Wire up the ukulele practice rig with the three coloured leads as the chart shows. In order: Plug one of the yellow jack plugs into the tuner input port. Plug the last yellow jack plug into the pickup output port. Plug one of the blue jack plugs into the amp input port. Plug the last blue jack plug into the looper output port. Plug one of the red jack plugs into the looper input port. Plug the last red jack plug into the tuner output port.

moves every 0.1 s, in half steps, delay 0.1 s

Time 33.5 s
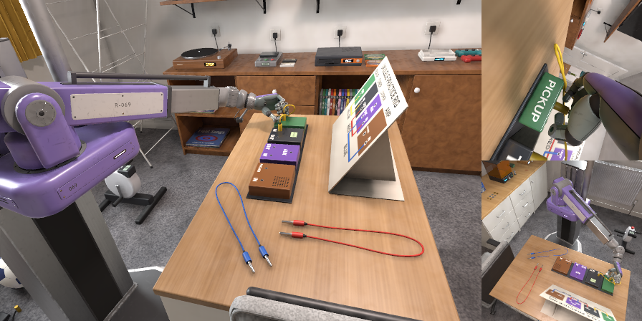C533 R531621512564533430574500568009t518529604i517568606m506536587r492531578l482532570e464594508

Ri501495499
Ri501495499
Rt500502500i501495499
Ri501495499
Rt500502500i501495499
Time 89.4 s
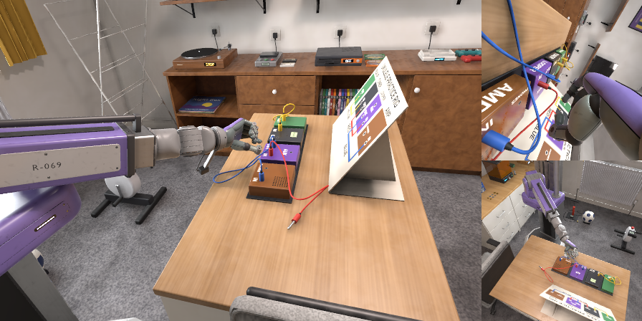C533 R506608438594535496505500600008t518529604i518567606m506536587r491532578l482532570e439580398

R509464441491484513500
R521458421489480519500
R520458405485480523500
R514464399483482525500
R508472397482484527500
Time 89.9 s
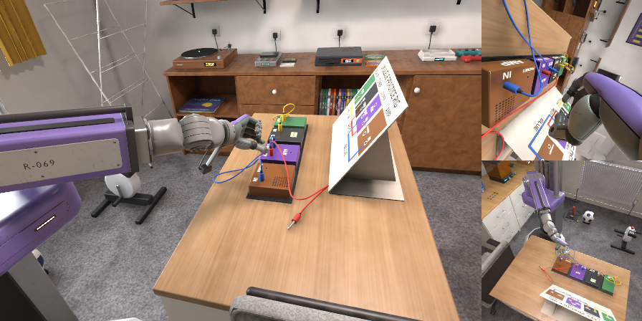C533 R508599421588548506488509599008t517529604i518567606m506536587r491532578l482532570e446566380

R504478404480486527500
R509486411480490527500
R516492425482492527500
R513496453487494519500
R505498482494498508500
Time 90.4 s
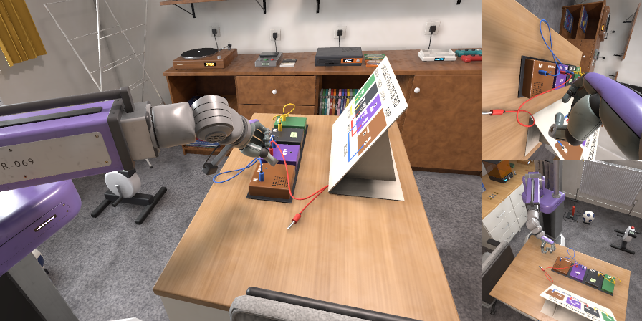C533 R510595397572569506472520594008t517529604i518567606m506536587r491532578l482532570e459552363

hold
hold
hold
B498507500
B494519500
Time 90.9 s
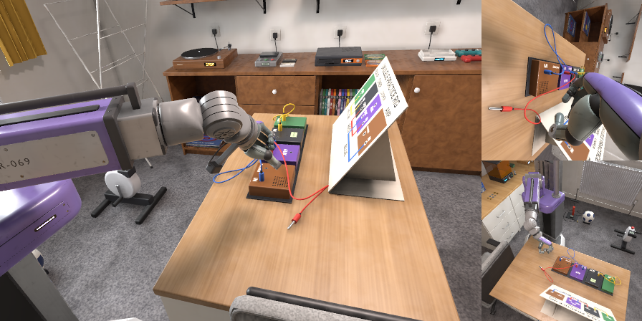C533 R510595394570571505471522593008t517529604i518567606m506536587r491532578l482532570e461551362

B490532501
B488539501
B488539500
B490534500
B494523501
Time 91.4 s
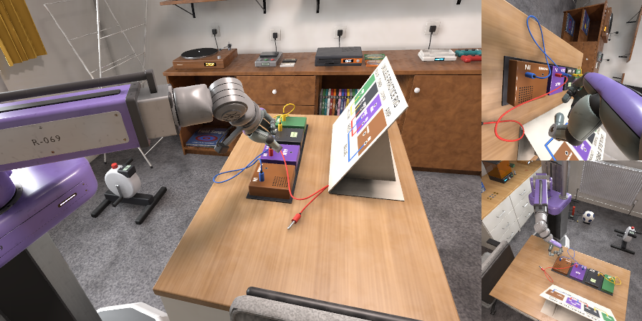C533 R513596414570571505471522593008t517529604i518567606m506536587r491532578l482532570e464551379

hold
hold
hold
hold
hold
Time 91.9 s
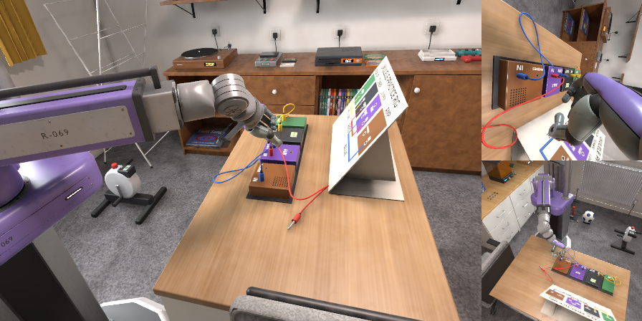C533 R514595417570571506471522593008t517529604i518567606m506536587r491532578l482532570e464551385

hold
hold
R513502473493496512500
R525506450486494527500
R531512444482492533500
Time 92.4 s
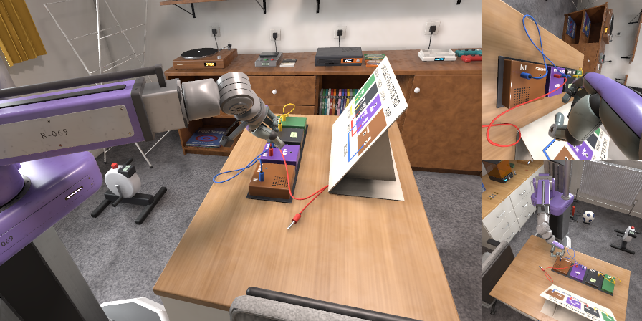C533 R515596414565576504467523592008t517529604i518567606m506536587r491532578l482532570e467550384

R531516448482492533500
R529520454482492533500
R528524460482494533500
R526528466482494535500
R524532471484494535500
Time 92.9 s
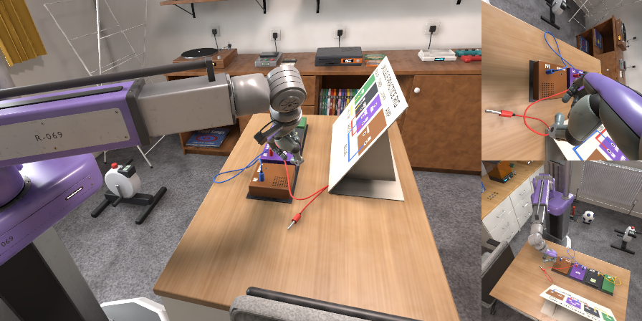C533 R522602402540592494454525585008t517529604i518567606m506536587r491532578l482532570e490548380

R523532475486492535500
R519534479484492535500
R517536485484492535500
R515538487486492535500
R513542489486494533500
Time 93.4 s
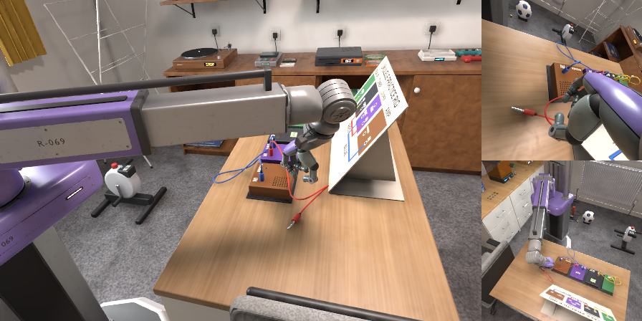C533 R527612396509598483440519578008t517529604i518567606m506536587r491532578l482532570e514556382

R512550491486494533500
R510560493488494529500
R508562496491496523500
R502542496495498514500
hold
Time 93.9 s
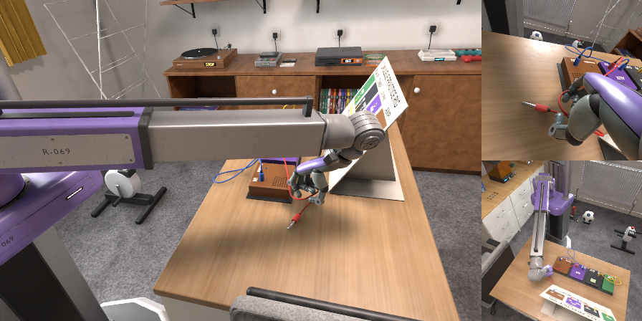C533 R529627394485595473433510573008t517529604i518567606m506536587r491532578l482532570e532573386

hold
R498496500
hold
hold
hold
R498498500
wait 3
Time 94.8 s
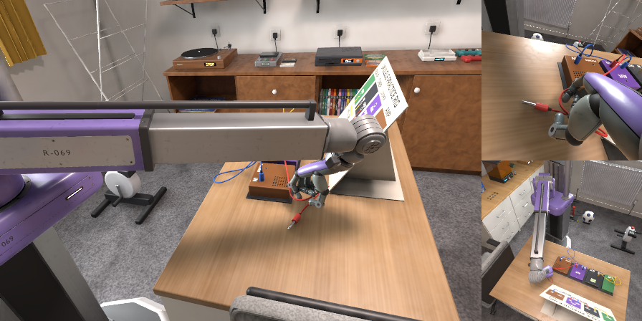C533 R529628394484595473433510573008t517529604i518567606m506536587r491532578l482532570e533575386

R489480491
R481464479500498500500
R470472466500496500500
R466492460
R466510458498496502500
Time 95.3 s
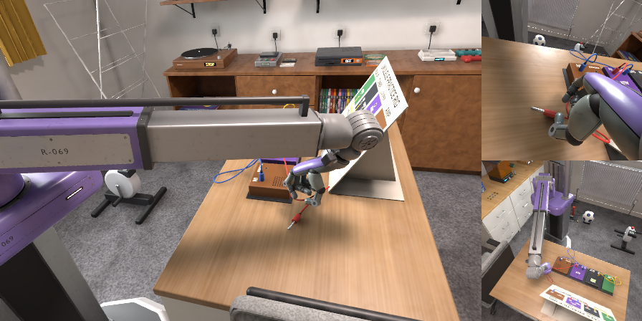C533 R525624389485595473431510572008t517529604i518567606m506536587r491532578l482532570e530571383

R466522462
R472536470498494502500
R479544479498494502500
R496542498498494502500
R509538518
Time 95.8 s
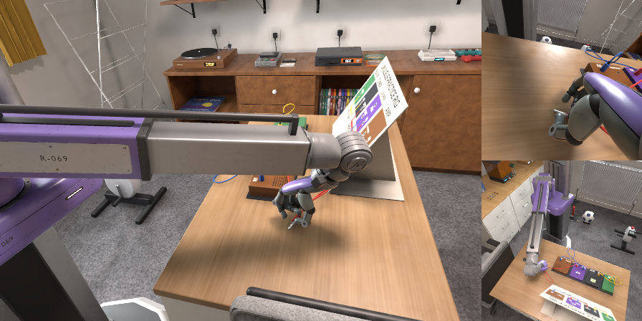C533 R518632381484594470428510569008t517529604i518567606m506536587r491532578l482532570e523578377

R518526527498498500500
R518514529
R515508525
R511506517
R505506510i499502501
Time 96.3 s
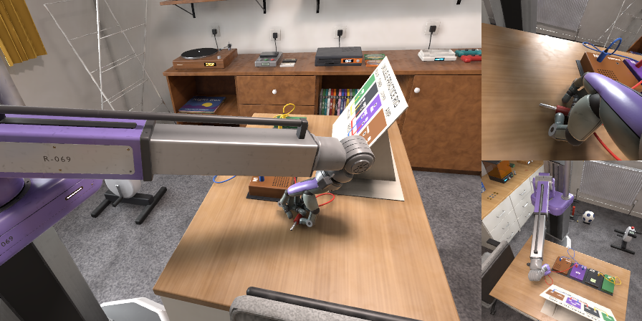C533 R522638388484594469427510568006t517529604i519564604m506536587r491532578l482532570e528584383

R500504502i498503502
hold
Rt500502500i499499502
Rt500505499i500497501
Rt500505500
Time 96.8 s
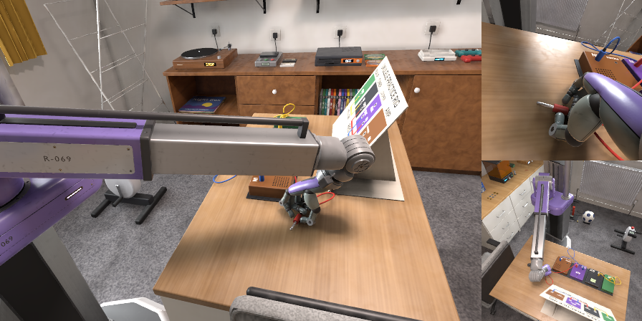C533 R523638389484594469427510568005t517530604i518563603m506536587r491532578l482532570e529584384

R500502498t500505500i500497501
Rt500502500i500497501
Rt500502498i500497499m500500499
Rt501512493i502489494m500499496r500499496l501500498
Rt503520487i504482487m500498496l501499496
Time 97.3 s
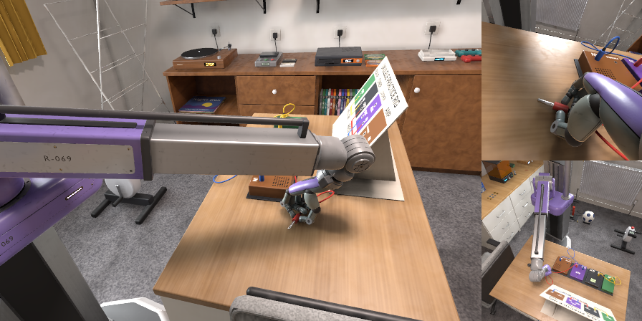C533 R523638389484594469427510568000t517534604i519559603m506536586r491531578l482532570e529584384

Rt503522486i504481486m500498496r500499496l502499496
Rm500498496r500499496l501499496
Rt503522486m500498496r500499496l501499496
Ri504482487m500499496r500499496l501499496
Rt503522485m500499496r500499496l501500496
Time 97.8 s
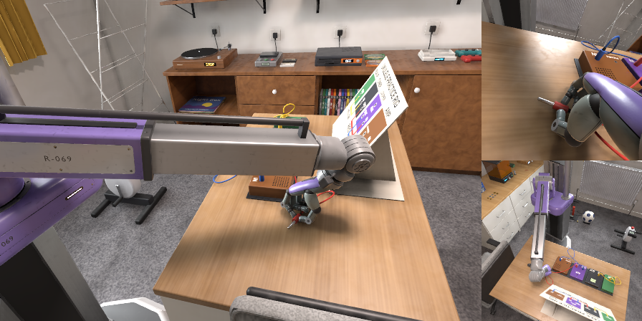C533 R523638389484594469427510568000t518536604i520557602m507533580r492530573l483531563e529584384

R496488500502500498500m500499496r500499496l501500497
R496466504502498494500m500499496r500499496l500500497
R494444508505500486500t503521485i504483487m500499496r500499496
R495432516513500475500t502517489i503486491m500499496r500500496l500500498
R493436520518502469500t501512493i502490495m500499496r500500496l500500498
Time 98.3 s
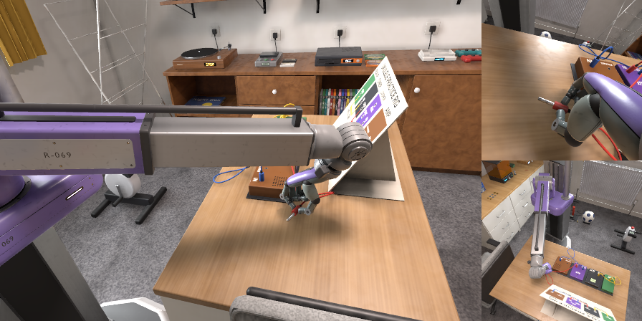C533 R523630390492596472428513568000t518536605i519557602m507532574r492528567l483530558e526577385

R493448522520502469500t501511493m500500497r500500496l500501498
R493458520520504469500t501513491i502488493m500501498
R493462520522504469500t501512492i502489493l501501500
R493462522522504469500t502515490i502487491l501500501
R493464524522504469500t503517489i502485490
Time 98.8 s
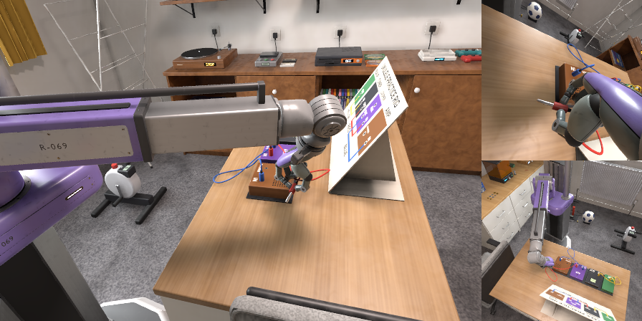C533 R523618397520598490435520573000t517536605i521558604m507532570r492528564l483531555e510562382

R491466527522504467500t503519487i501483488
R494466528522504467500t503521486i503482487
R494466530520506469500t504522483i505481485
R494466534522506469500
R492468539522506469500
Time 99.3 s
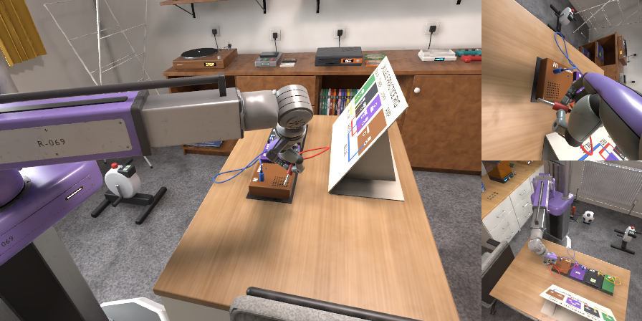C533 R523609406547588506445524580000t517536605i519557603m507532570r492528564l483531556e494556379

R492468541522508469500
R495468544522508469500
R495470548522508469500
R495472552522510469500
R493474556522510469500
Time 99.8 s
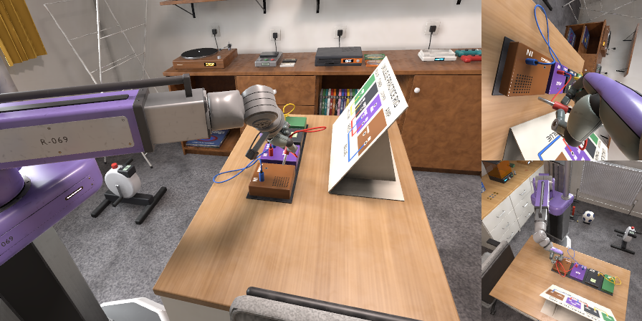C533 R523600418570569517458521588000t518536605i519557603m507532570r492528564l483531556e478556382

R494474564522512471500
R496476570524514471500
R496478576524516473500
R495482582523518475500
R495486592521520475500
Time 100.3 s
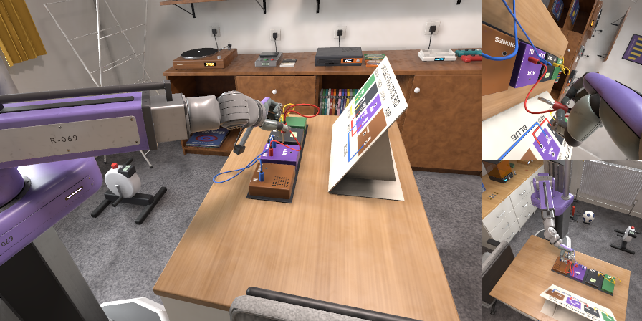C533 R523593437587545518475511596000t518536605i519557603m507532570r492528564l483531556e465561393

R496494602521522477500
R496504608519526483500
R496514610515528487500
R496524598510526491500
R496526570506522496500
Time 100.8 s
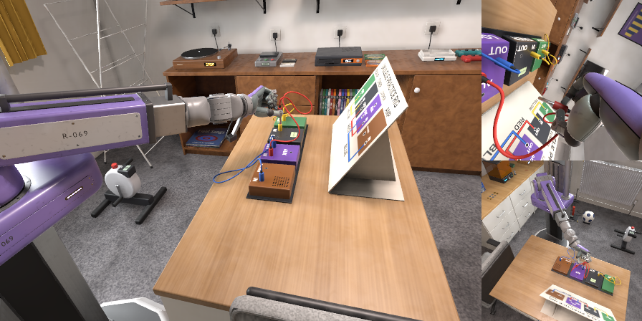C533 R523593463596529502499498600000t518536605i519557603m507532570r492528564l483531556e456570418

R497524550502518500500
R496524542500514502500t502521485i504482488
R498528542500514504500t502519486i504484489
R498542540498512504500t501517488i503486491r500500498
R500554534496510506500t501512492i502489494m500500499
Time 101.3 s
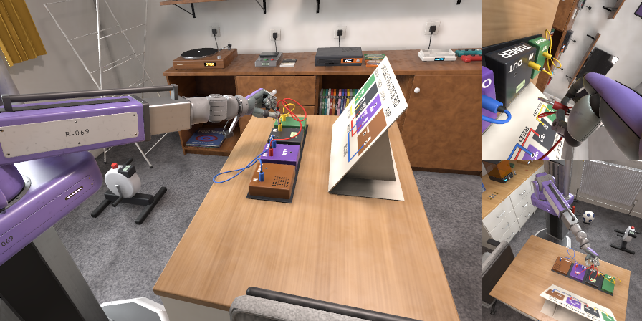C533 R523601476595530487515496599000t518536605i519557603m507532570r492528564l483531556e454577437

R499552522496504506500t501511493i502490495
R499542510496500504500t501513491i502488493
R498524502
Rt501511493i501489494
Rm500500501
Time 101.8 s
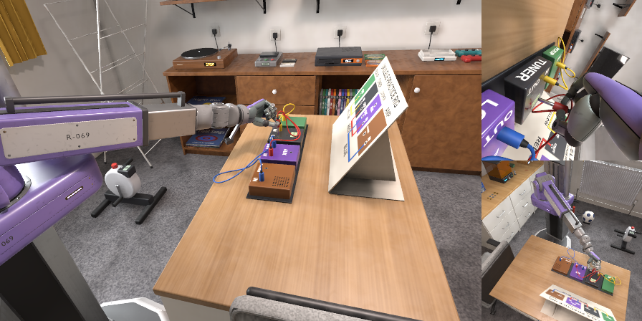C533 R523612480593532484517500598000t517536605i519558604m507532569r492528564l483531556e454585445

Rr500501499
hold
hold
R500500498
R500500496
